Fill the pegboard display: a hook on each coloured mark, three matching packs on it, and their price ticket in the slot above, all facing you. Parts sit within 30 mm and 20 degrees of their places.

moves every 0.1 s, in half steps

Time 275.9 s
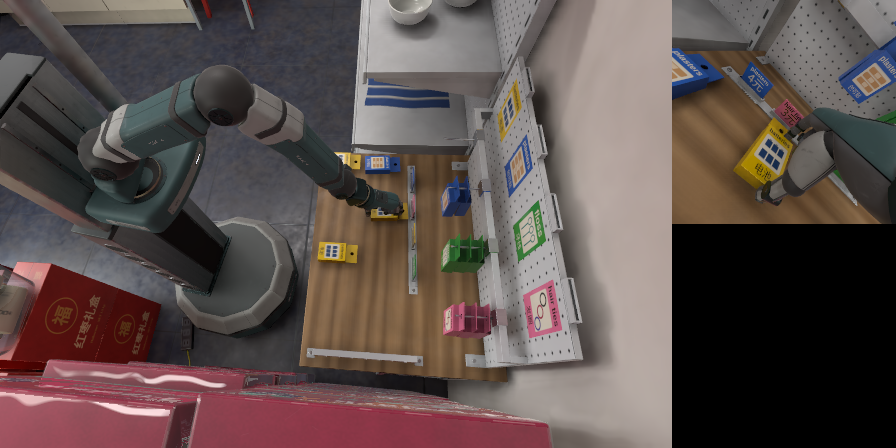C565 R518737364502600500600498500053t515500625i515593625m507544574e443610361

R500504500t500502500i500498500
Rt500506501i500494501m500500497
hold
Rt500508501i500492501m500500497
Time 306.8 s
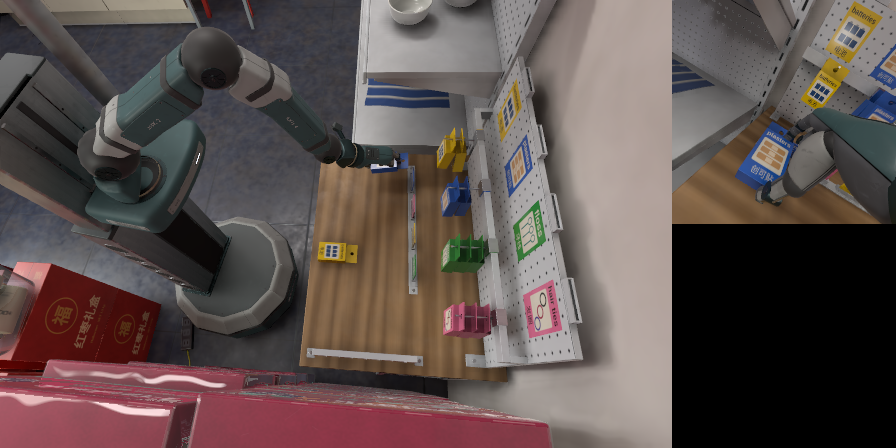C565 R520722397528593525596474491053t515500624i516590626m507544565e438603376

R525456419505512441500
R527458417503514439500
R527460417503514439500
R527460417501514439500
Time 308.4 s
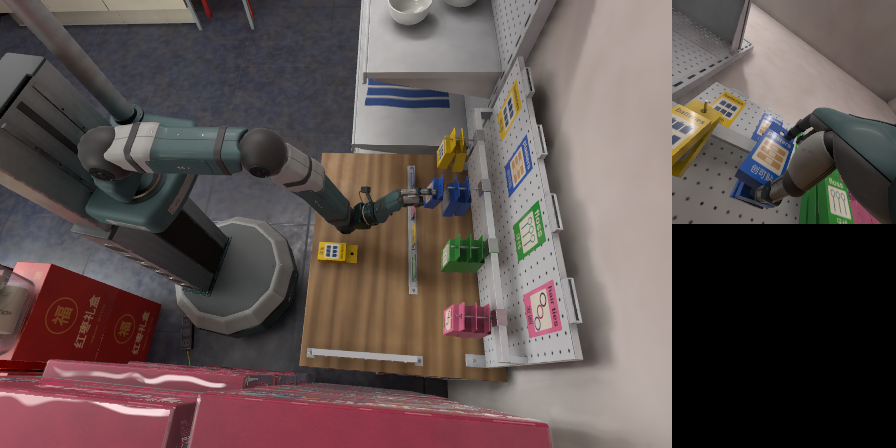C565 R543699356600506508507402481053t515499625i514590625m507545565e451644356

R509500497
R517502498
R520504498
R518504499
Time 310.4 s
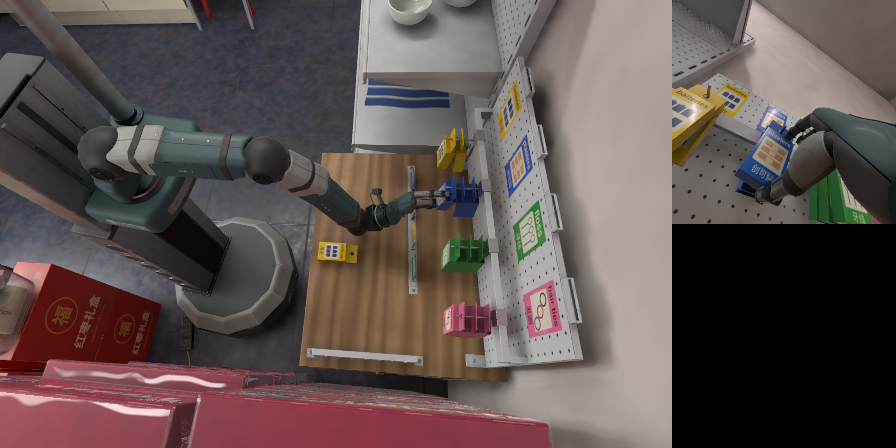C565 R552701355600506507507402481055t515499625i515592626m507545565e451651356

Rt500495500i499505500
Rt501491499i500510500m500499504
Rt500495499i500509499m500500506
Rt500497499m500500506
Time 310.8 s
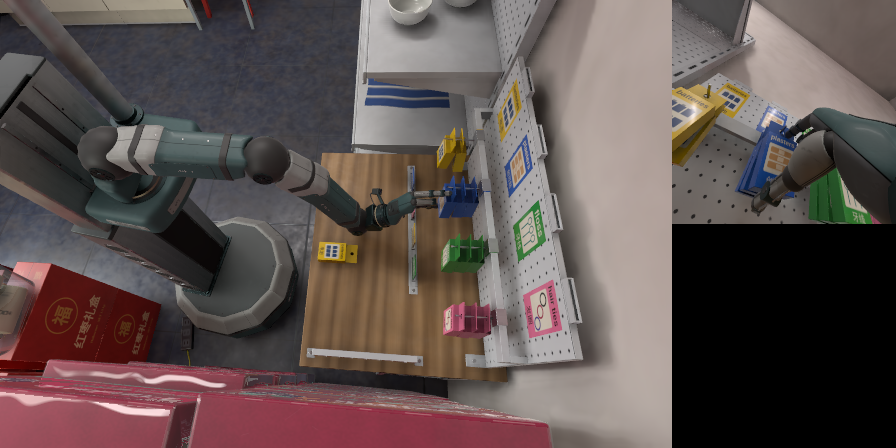C565 R552701355600506507507402481067t515491624i515602625m507544569e451651356

Rm500500505
Rm500499504
hold
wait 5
R497500500
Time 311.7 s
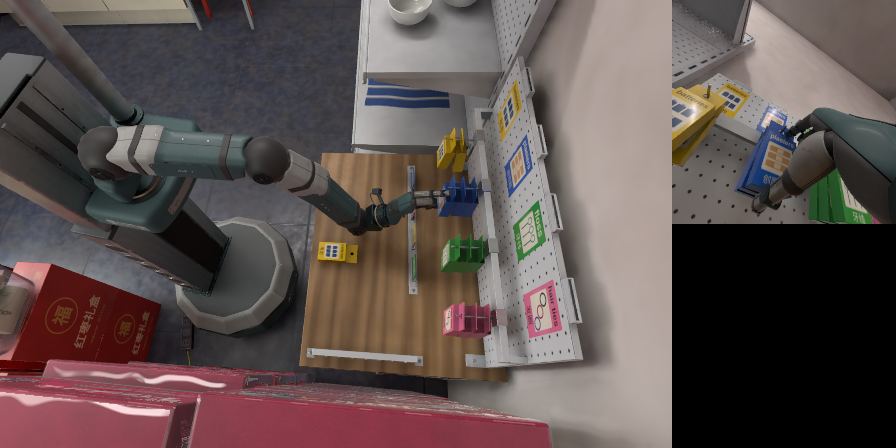C565 R552701355600506507507402481068t515491624i515603625m507543574e451651356

R484500501
R469500502
R449498504
R435502504500500503500
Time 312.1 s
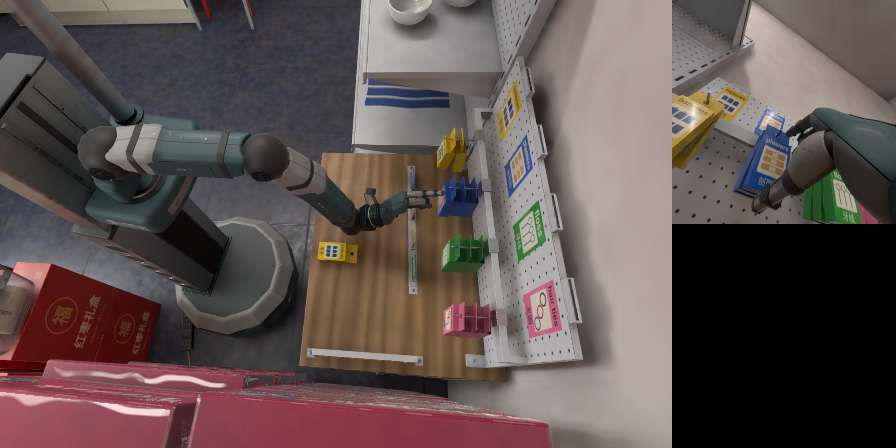C565 R547701355600506507507402481068t515491624i515603625m507543574e451647356

R425508493495506518500
R421514481492510538500
R413518472490512551500
R406522467488512558500
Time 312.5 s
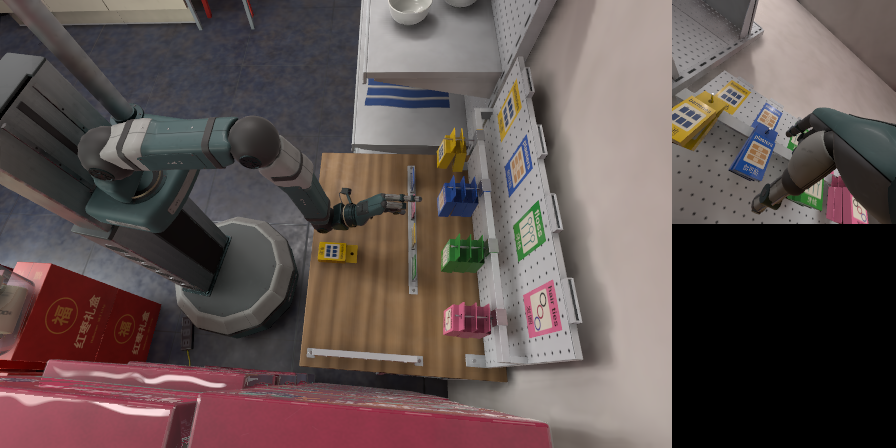C565 R532703353597524503524404483068t515491624i515603625m507543574e449631354

R403524467488512560500
R403524467490510562500
R403526464490508562500
R403526464490508562500
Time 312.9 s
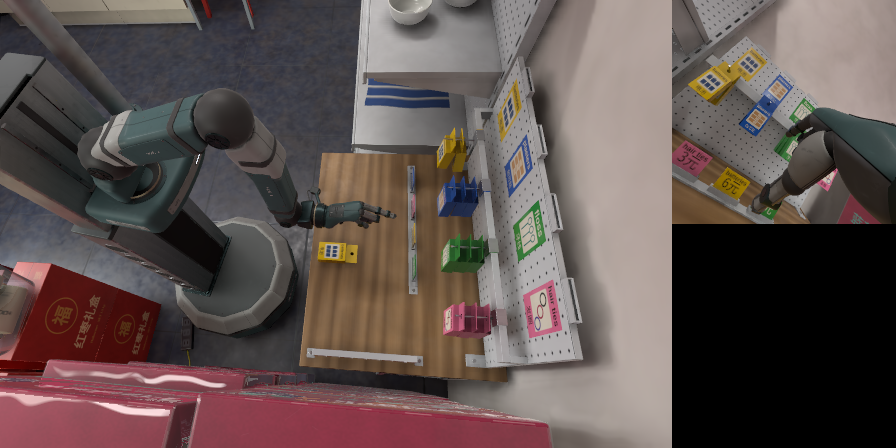C565 R511710346579561492560421487068t515491624i515603625m507543574e442610351

R403528464491506563500
R405528463494506563500
R408530463495504565500
R416534463497502564500
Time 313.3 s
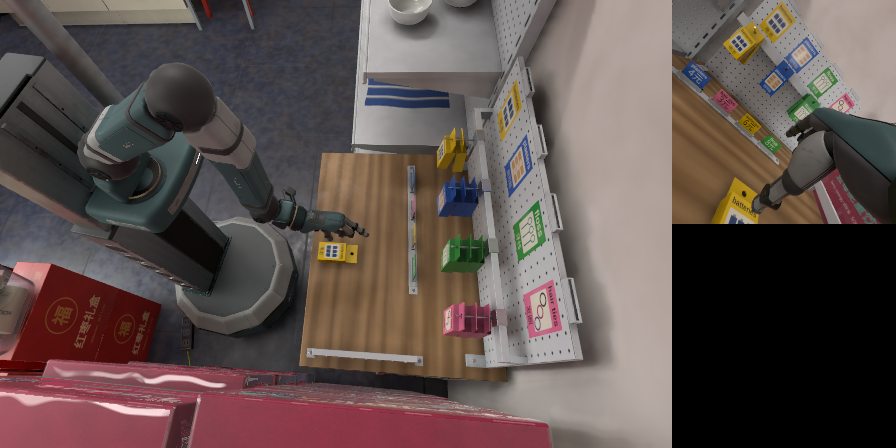C565 R488717338541590485590457488068t515491624i515603625m507543574e432594347

R442542470498498559500
R470548476500496552500
R492542483502496540500
R500532489502496528500
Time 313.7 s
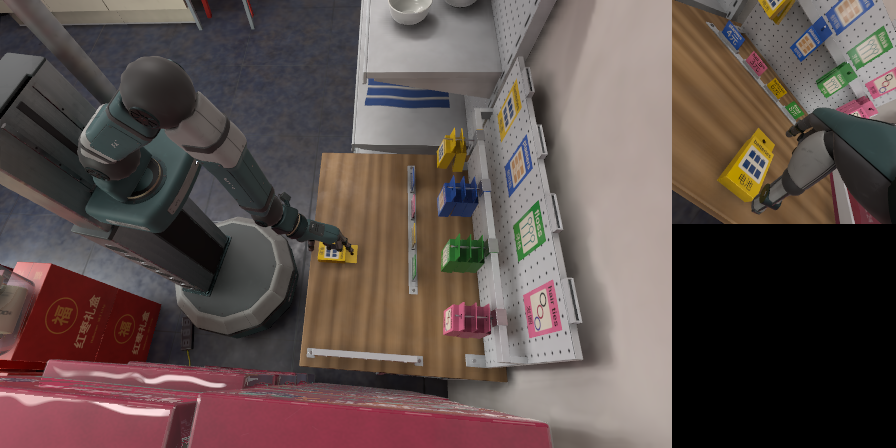C565 R479726333510598485599489490068t515491624i515603625m507543574e428591345

R500516494
hold
R500500500
hold
hold
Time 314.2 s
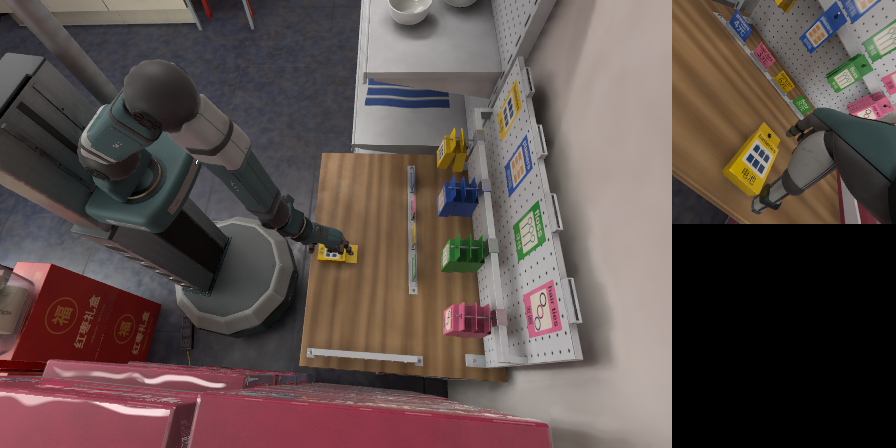C565 R479729332501599485600498491068t515491624i515603625m507543574e429591344

hold
R500516500t500508501i500494501
R501530499
R501538499i500494500
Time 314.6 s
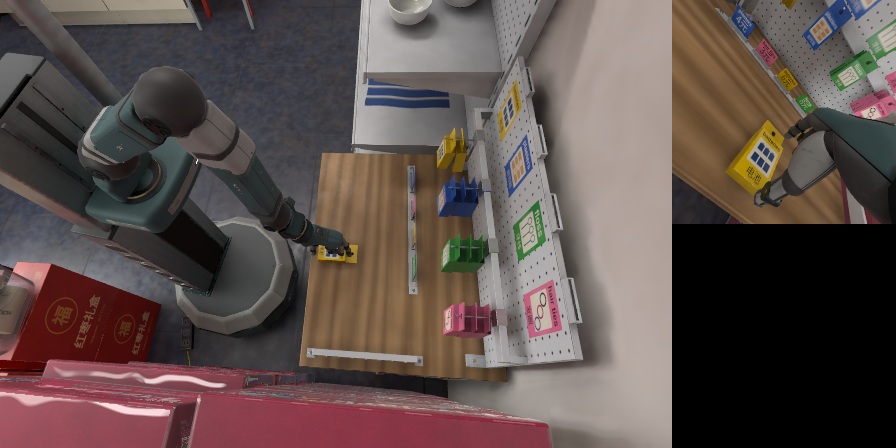C565 R479732332501599485600498491059t515496625i515598626m507543574e431594344

R501534499t500504500i500496500
R500524500t500503500i500496500
R500514500t500499500i500495500
R500506500
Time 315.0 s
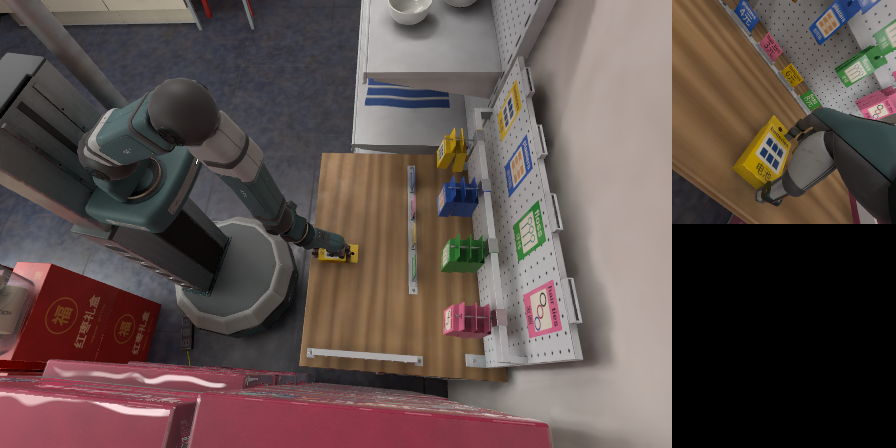C565 R479737332501599485600498491054t515499625i515592625m507543574e434598343

R500504500t500501500i501500500
Rt500507501i500497501m500500499
Rt500509501i500495501m500500497
hold
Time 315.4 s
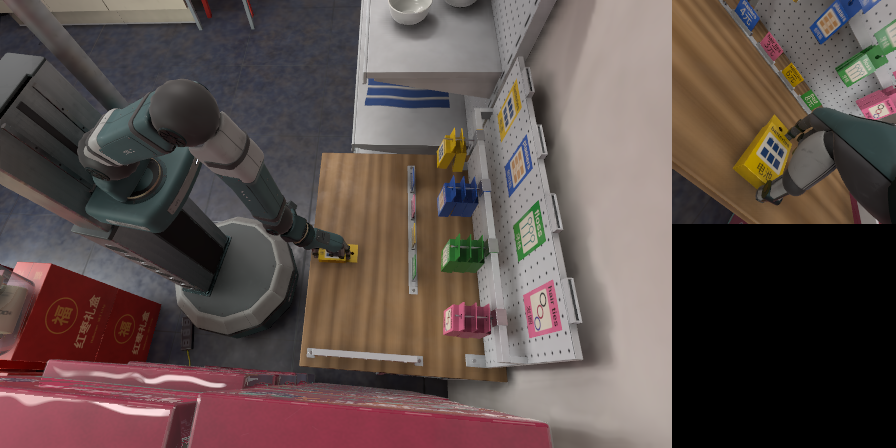C565 R479738332501599485600497491052t515501625i515592626m507543572e434599343

Rm500500497
R500500500t501506500m500500497
Rm500500497
R500496500m500500497
R500476500
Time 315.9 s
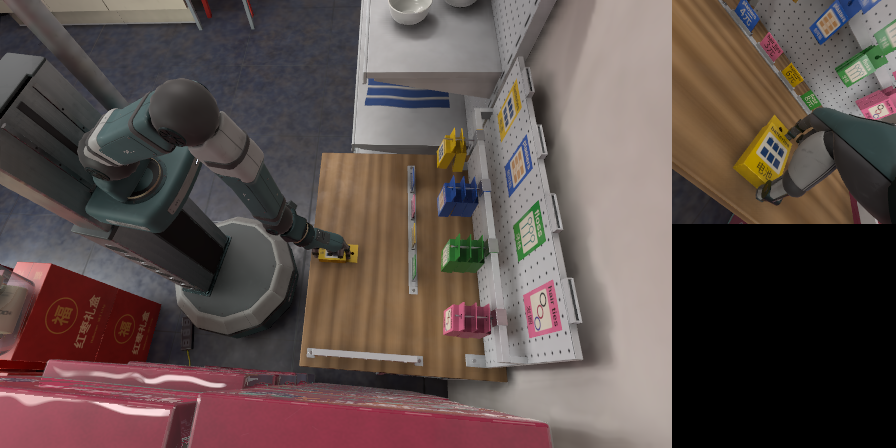C565 R479737332501599485600497491052t515501625i515592626m507543568e434599343

R504452504499498499500t500505500m500500497
R525436523495490486500
R551432548490484469500
R573440569486478456500t500506500i501493500m500501499
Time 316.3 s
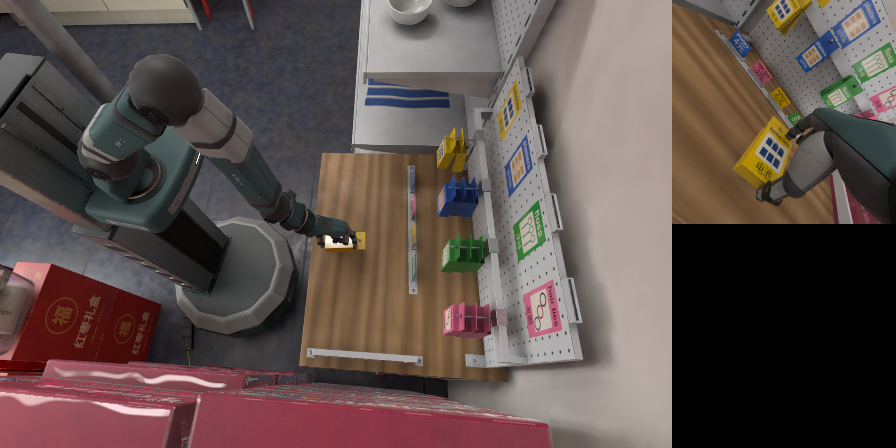C565 R487724338517597481599483499052t515501624i515592626m507543565e430592347

R584448580486476447500
R589454583488476443500
R591454585489478442500t499508501
R592456586490478443500
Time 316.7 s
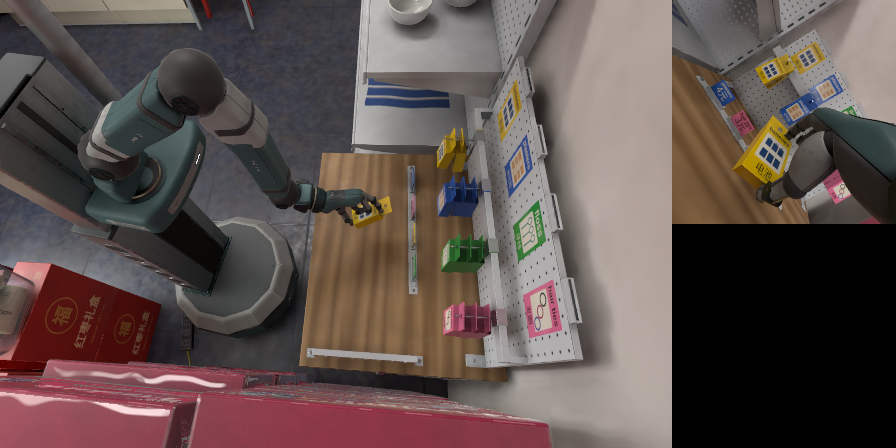C565 R506714354555581479583448518052t515501624i516591625m507544565e435597356

R592458586492480442500
R594458585493482440500
R594458585496484440500
R595460584498486439500
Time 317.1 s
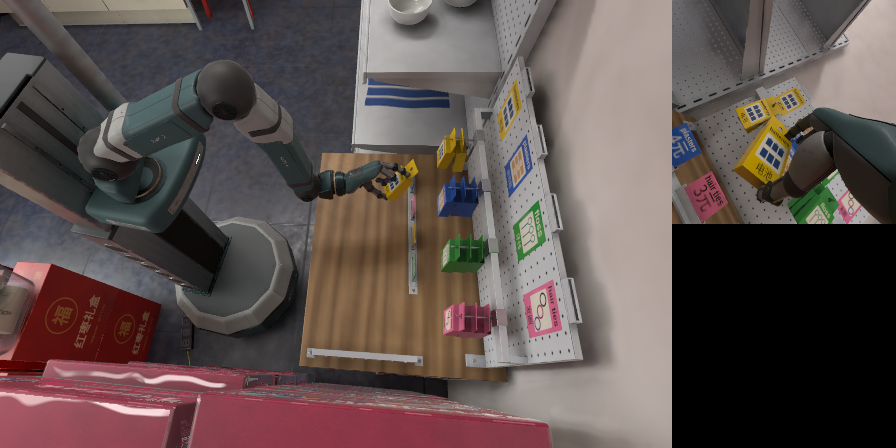C565 R527703371585551485553420529052t514501624i516591625m507544565e443610365

R594462579499488441500
R584472564500492442500t501507501i500494501
R571484546502494446500
R550496527501498458500
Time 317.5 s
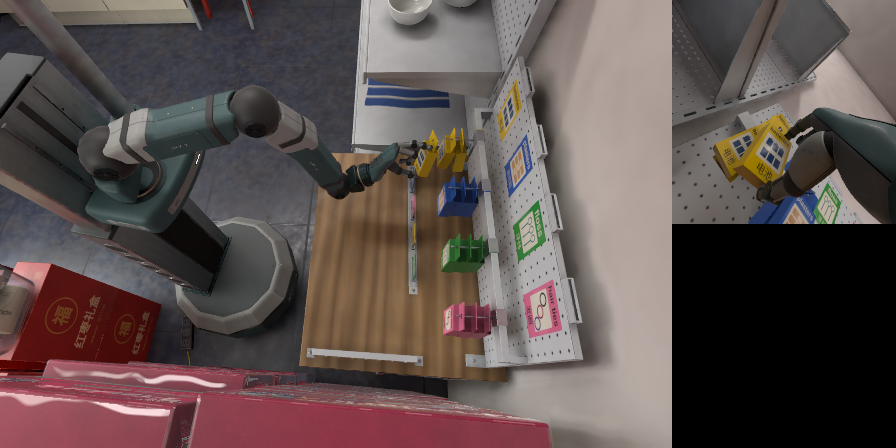C565 R542697382598519490521407531052t514501625i516591626m507544565e449631371

R533500515501500472500
R517500506500500486500
R504500502500500494500
hold
